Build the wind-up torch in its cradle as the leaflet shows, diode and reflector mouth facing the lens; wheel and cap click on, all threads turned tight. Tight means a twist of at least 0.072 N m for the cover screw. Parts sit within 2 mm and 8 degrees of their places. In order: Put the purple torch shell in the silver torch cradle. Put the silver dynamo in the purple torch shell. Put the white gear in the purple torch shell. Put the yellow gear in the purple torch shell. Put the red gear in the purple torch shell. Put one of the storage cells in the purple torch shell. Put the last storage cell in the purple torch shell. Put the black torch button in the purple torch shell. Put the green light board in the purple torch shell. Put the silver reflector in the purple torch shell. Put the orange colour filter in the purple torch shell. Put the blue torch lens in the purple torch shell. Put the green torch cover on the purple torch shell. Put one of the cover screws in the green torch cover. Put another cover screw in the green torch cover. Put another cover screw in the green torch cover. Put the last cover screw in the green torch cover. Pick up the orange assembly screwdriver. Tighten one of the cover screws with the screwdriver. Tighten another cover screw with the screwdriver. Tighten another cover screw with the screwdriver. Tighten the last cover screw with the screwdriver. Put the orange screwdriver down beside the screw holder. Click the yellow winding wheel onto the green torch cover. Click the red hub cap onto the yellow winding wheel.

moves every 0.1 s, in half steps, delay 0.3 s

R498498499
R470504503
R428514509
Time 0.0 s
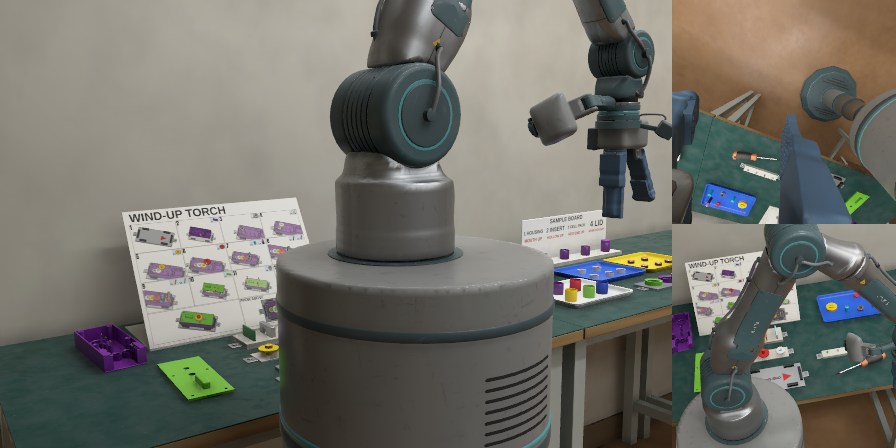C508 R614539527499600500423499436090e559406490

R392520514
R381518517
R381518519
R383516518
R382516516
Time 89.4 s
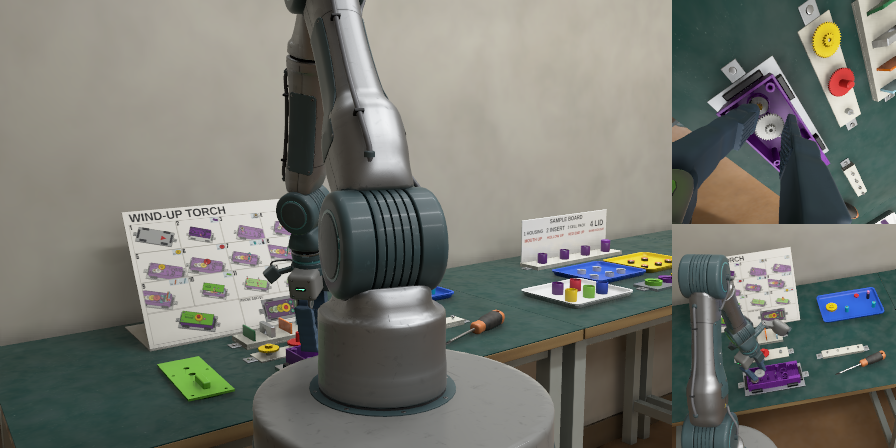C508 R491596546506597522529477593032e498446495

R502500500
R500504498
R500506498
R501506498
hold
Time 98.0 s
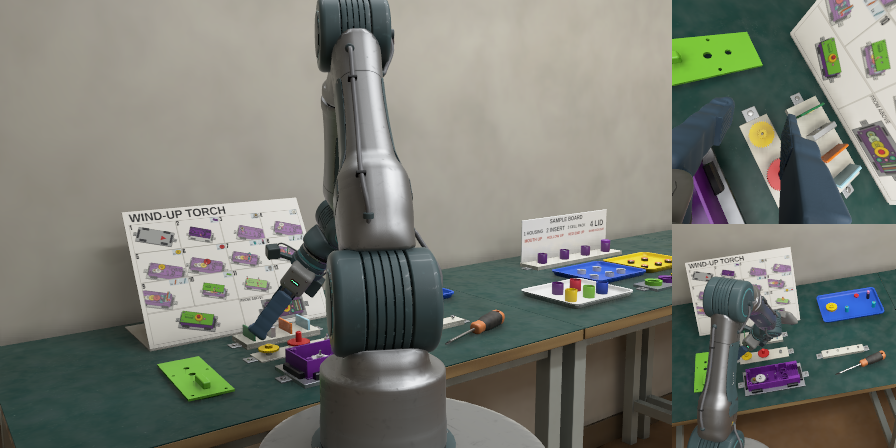C508 R462593568441578520518489598060e507466500

R500534498
R501528494
R501522494
R499512496500500498500
hold
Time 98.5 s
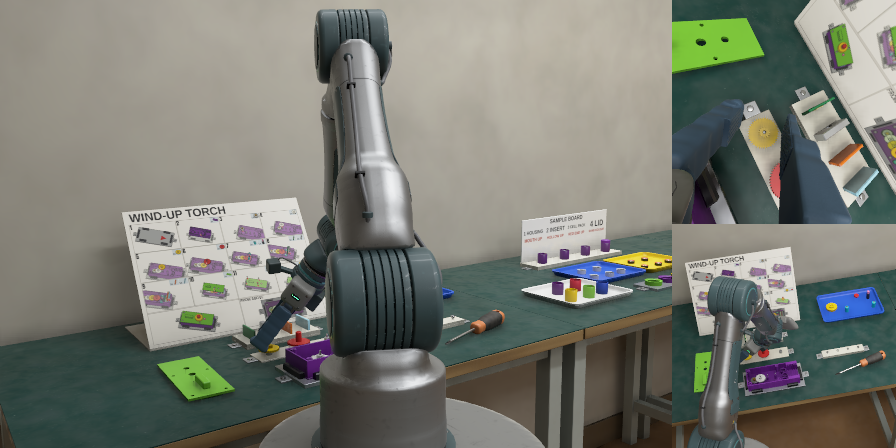C508 R462601569441578520518489598050e507470505

hold
hold
R501496496500500500483
hold
hold
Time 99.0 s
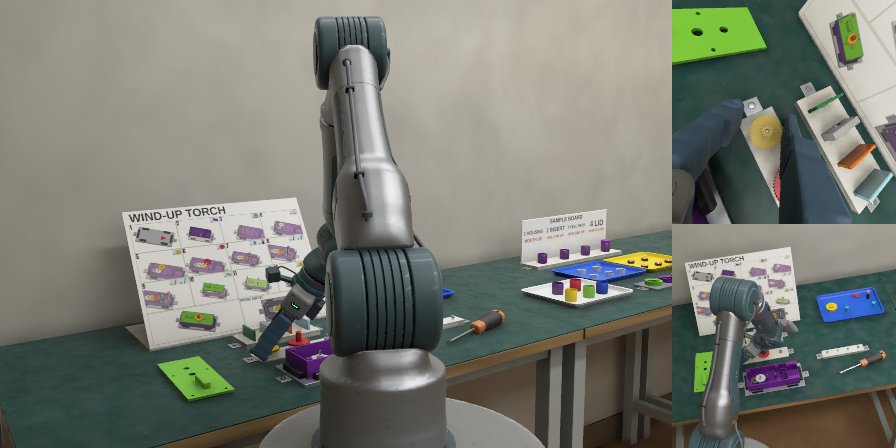C508 R462604568441579519518490598050e506472507

R499498496
hold
hold
R500490498500500500494
R500476498
R500464498
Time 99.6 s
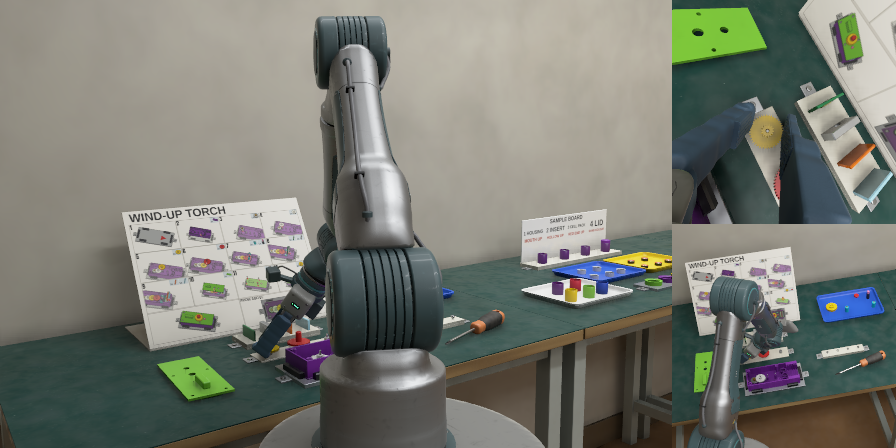C508 R462604568441579519518490598037e506472507

R500460498
R514454490500502500500
R538444477500506500500
R564446460500508500500
R585462451500508500500
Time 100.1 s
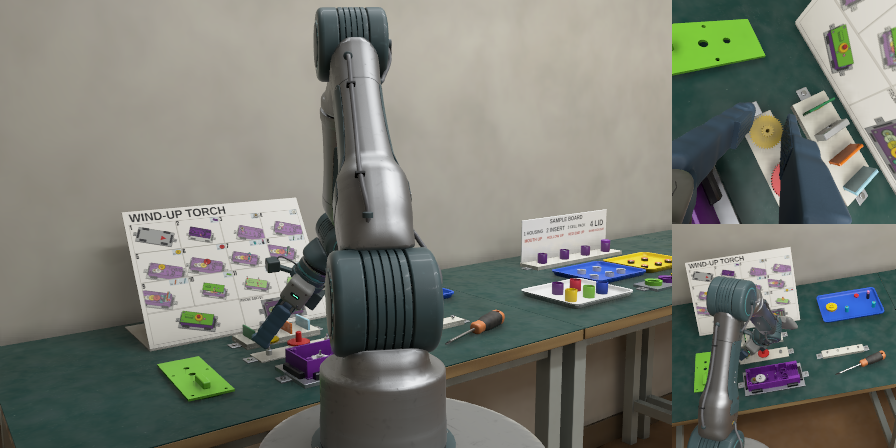C508 R462599568441579519518490598037e507469504

R596486446500508500500
R599504443500508500500
R588522448500508500500
R570540458498508500500
R543540473498506499500
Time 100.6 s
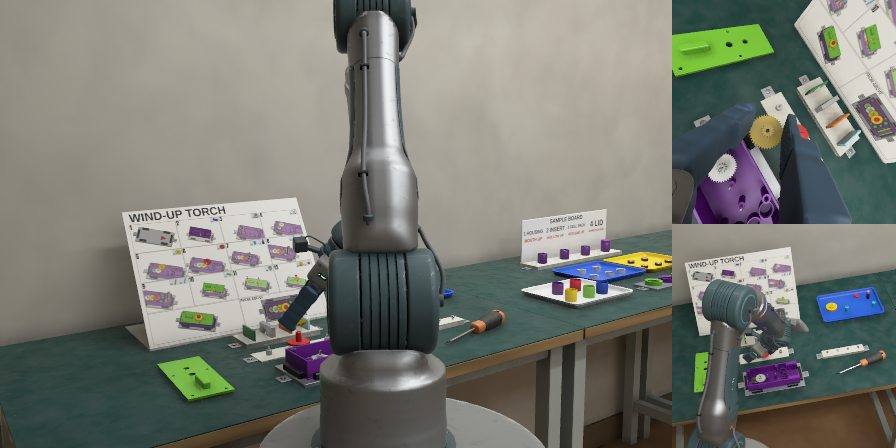C508 R479589559442578523525489596037e515460490

R519522487
R505504495
hold
hold
R500498498
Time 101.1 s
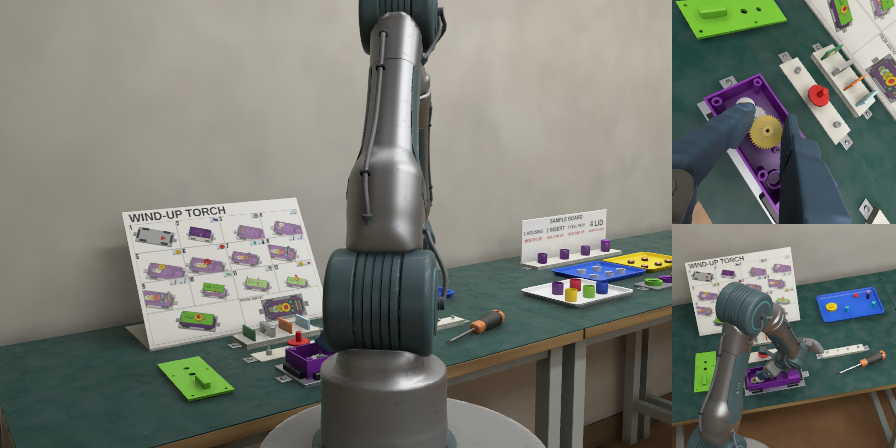C508 R494596551443578526530490595037e523461491

R498500499
R498502499
R498504500
R500506498
R500508498
R501506498
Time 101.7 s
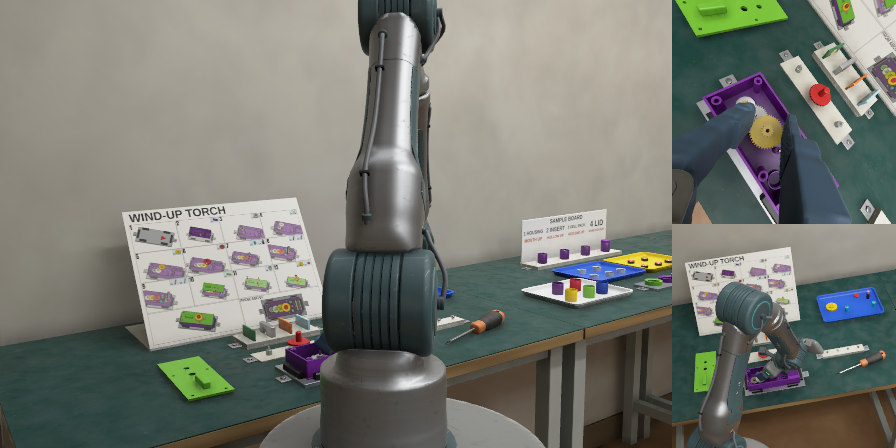C508 R494597551444579526530490595037e523461492

hold
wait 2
R499498496500500500510
R499498496500500500504
R500498498
R500496498
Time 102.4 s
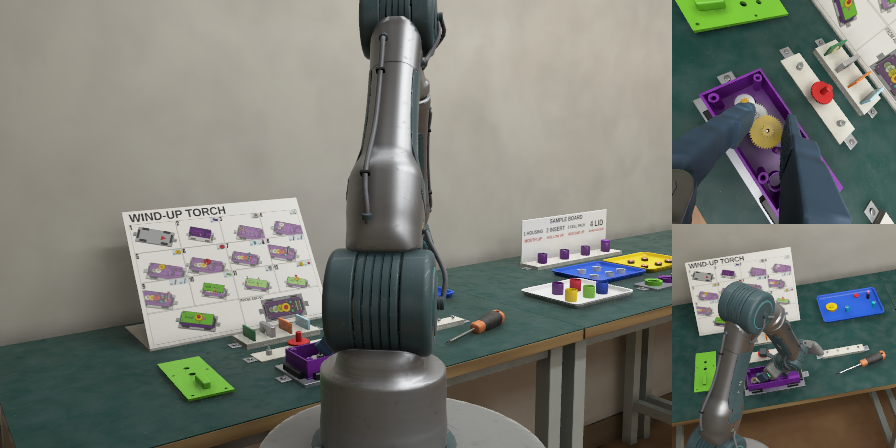C508 R494599551444579526530490595037e523462494

R500484498
R500462498
R500458498
R501474498
hold
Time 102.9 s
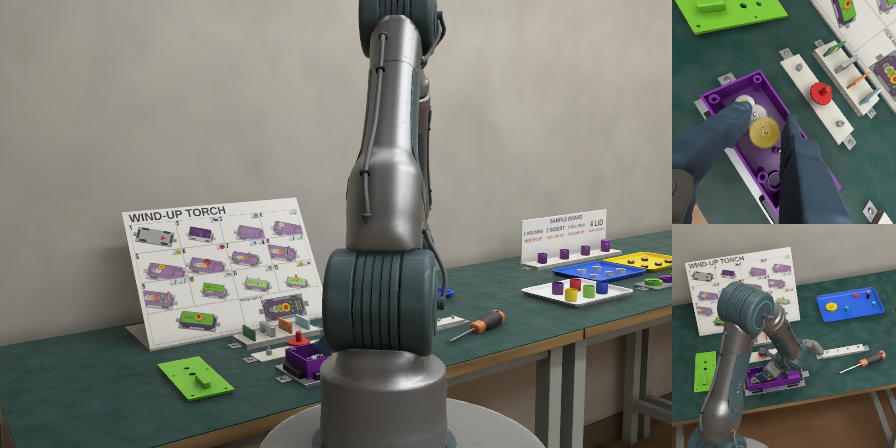C508 R494597551444579526530490595041e523462493

hold
hold
R490484509485498499493
R480472521470494495500
R473474533464494488500
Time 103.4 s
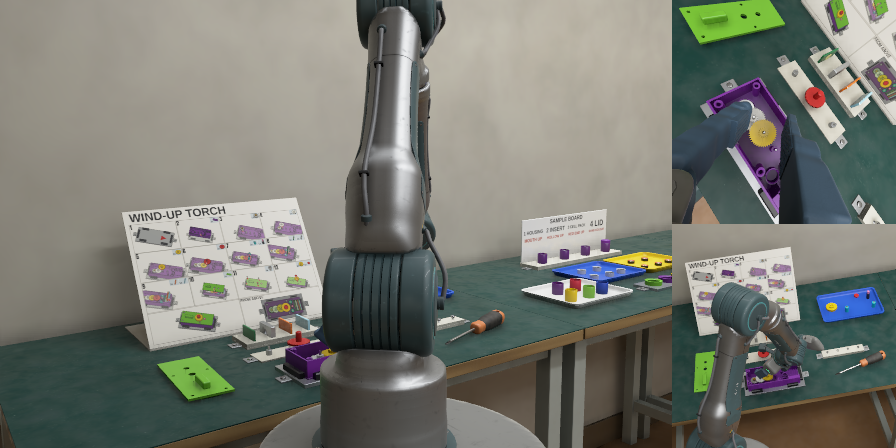C508 R494593551444579526530490595041e522459488

R472484538464498480500
R473490540469502475500
R475494541474506469500
R477500541481510465500
R477502541487512464500
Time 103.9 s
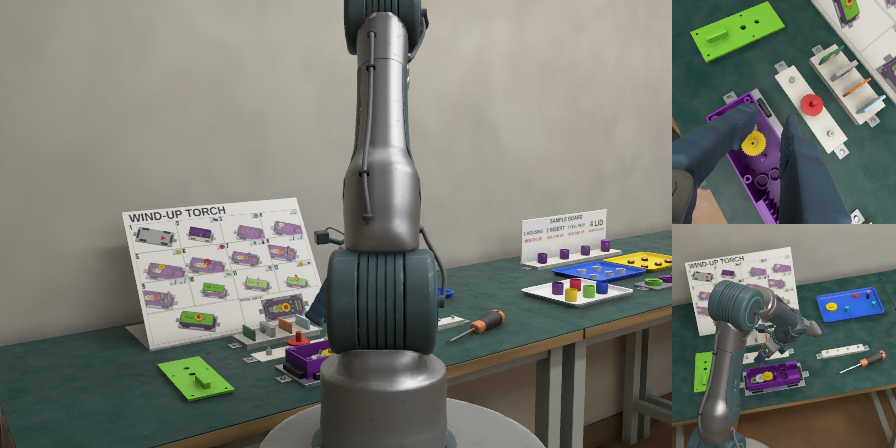C508 R489588558452588503527512595034e517461492

R477504541493514463500
R478510538499516461500
R483518533508518463500
R486522528512518466500
R492514516509512479500
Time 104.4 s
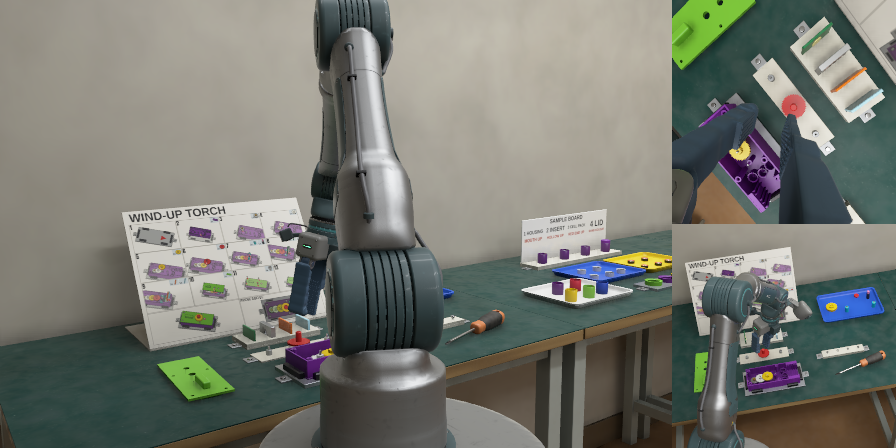C508 R483589569481598494540514590034e507466500

hold
R501498498502502500500
R501496498
hold
R500500498500500500490
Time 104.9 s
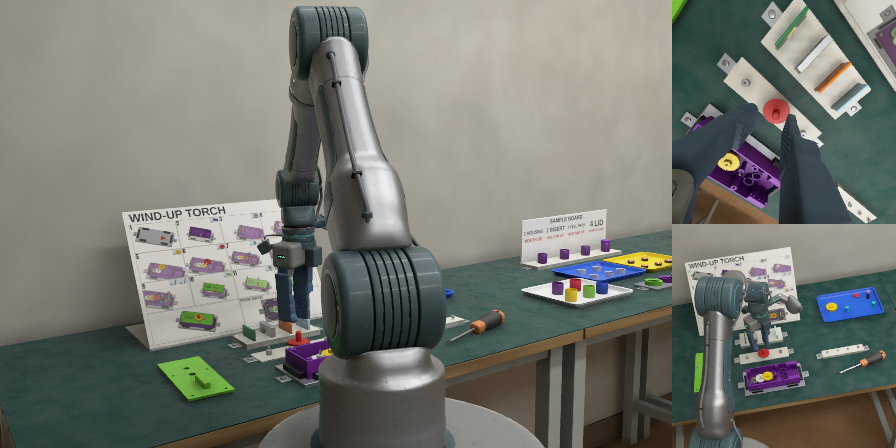C508 R480593575500600500551500586034e499469502

R501514494
R498530492
R498538492
R498534492
R498526492500500500500
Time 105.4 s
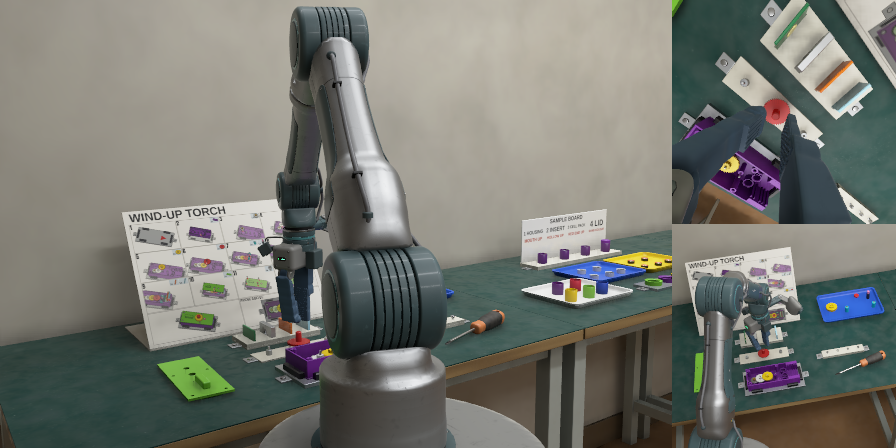C508 R481595574500600501551500586024e499469503

R496520493
R497512495
hold
hold
hold
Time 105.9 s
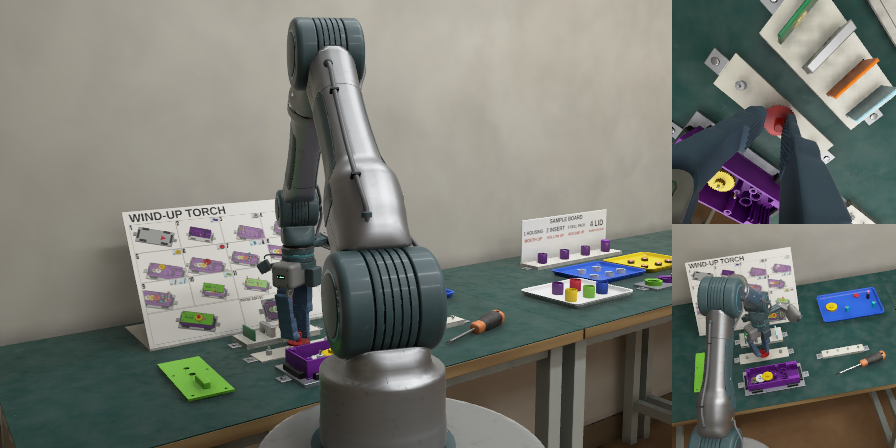C508 R480603573500600500551500586024e497472506

R501496496500500500485
hold
hold
R500498498
hold
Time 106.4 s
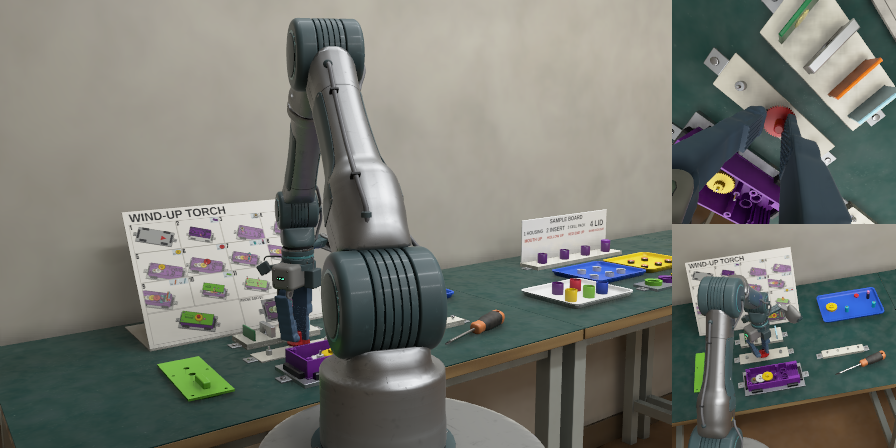C508 R480604573500600500551500586024e497472507

hold
R499490496500500500497
R499476496
R499464496
R500458498
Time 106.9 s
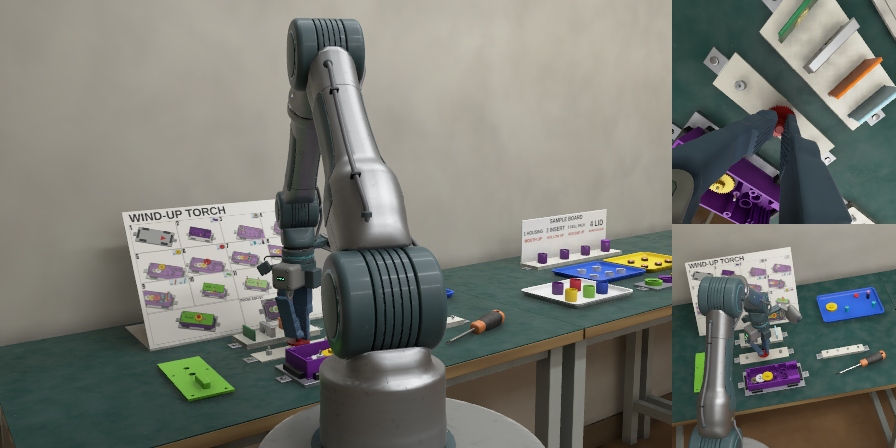C508 R480604573500600500551500586011e497472507

R510458489
R530458470500498500500
R549464449500496500500
R563474437500496500500
R568490432500496498500
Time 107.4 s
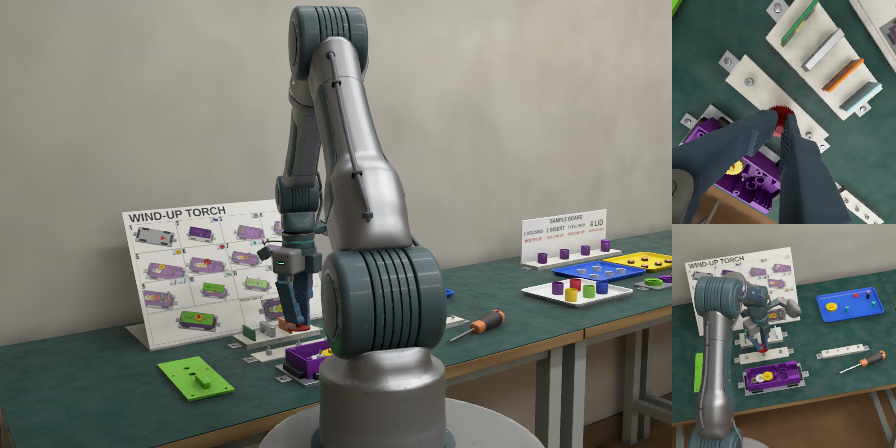C508 R481595572500600500551500586011e498469502

R569500430498496499500
R563512435498496499500
R549522449500496500500
R531522468
R513510485
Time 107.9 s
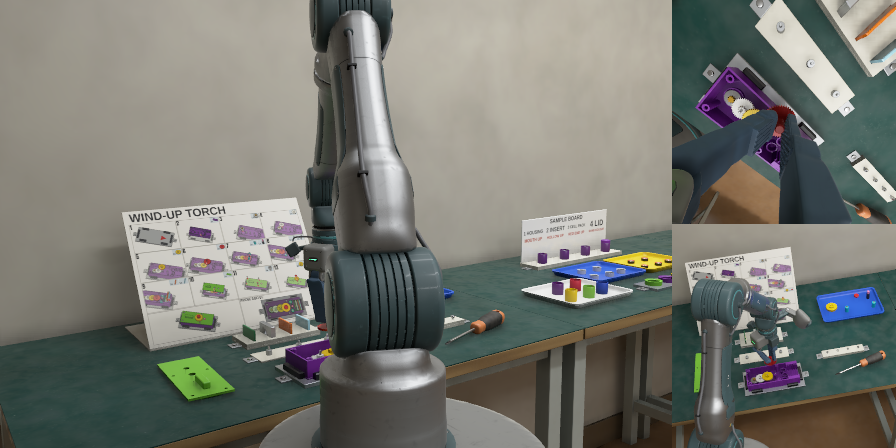C508 R497592556500600500548500588011e506460490

hold
hold
R500498498
R501498496
hold
